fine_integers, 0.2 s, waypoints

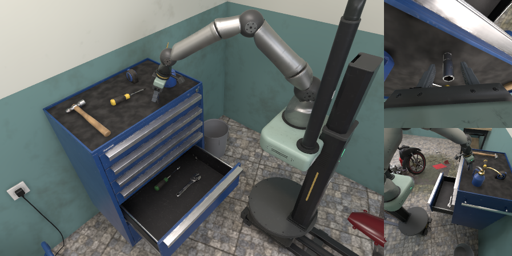R 612 381 636, 33 21 -92, -53 85 0, 56. Base. Camera -278 1022 1374, 53 -52 -67, -73 -68 -5
61151,38120,63589,-7673,26475,1541,5563,0,0,0

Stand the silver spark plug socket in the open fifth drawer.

61141,38126,63608,-7672,26474,1546,1767,-17,1,0
